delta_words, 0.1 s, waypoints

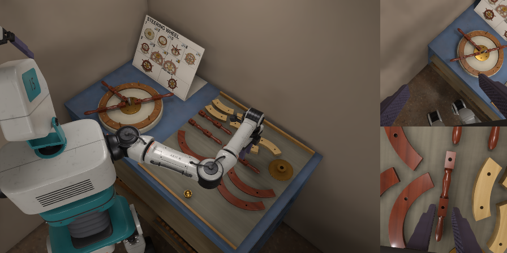R 249 1231 777, 0 100 0, 68 0 73, 30. L -627 781 882, 12 93 35, 97 -19 16, 128. Base. Camera 1311, 0 80 60, 100 0 0

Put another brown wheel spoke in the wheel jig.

R down 30 L right 0 tipaway 0 B500500500
